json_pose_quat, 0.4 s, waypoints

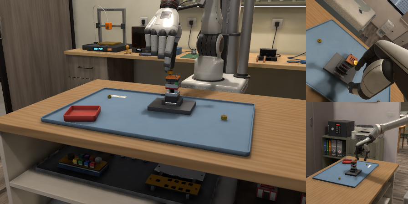R 608 -5 138, 0 0 -100, 98 18 0, 25, tips 21 33 176, 22 96 177, 9 62 105, -14 57 94, -31 56 84. Base. Camera 1500 342 312, -87 -40 -30, -42 91 1
{"arm": {"position": [0.608, -0.005, 0.138], "rotation": [0.002, -0.642, -0.767, 0.000], "gripper": 0.025, "thumb": [0.021, 0.033, 0.176], "index": [0.022, 0.096, 0.177], "middle": [0.009, 0.062, 0.105], "ring": [-0.014, 0.057, 0.094], "little": [-0.031, 0.056, 0.084]}, "base": [0.000, 0.000, 0.000]}

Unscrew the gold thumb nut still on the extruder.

{"arm": {"position": [0.629, -0.002, 0.138], "rotation": [0.002, -0.642, -0.767, 0.001], "gripper": 0.028, "index": [0.021, 0.103, 0.178], "little": [-0.030, 0.055, 0.083]}}
